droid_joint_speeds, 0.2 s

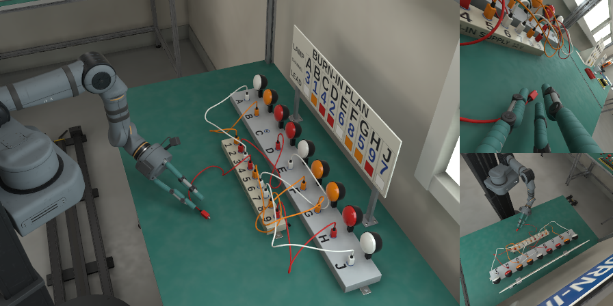R joints -94 107 82 97 89 -78 111, 415 -184 845, 16 -90 -41, 8 -40 91, 30. Torso joints 816. Base. Camera -202 -961 1945, 51 52 -68, 71 -71 -2

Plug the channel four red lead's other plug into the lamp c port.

[0.05, -0.02, 0.11, -0.10, 0.01, -0.04, 0.04, 0.77, 0.000, 0.000, 0.000, 0.00]
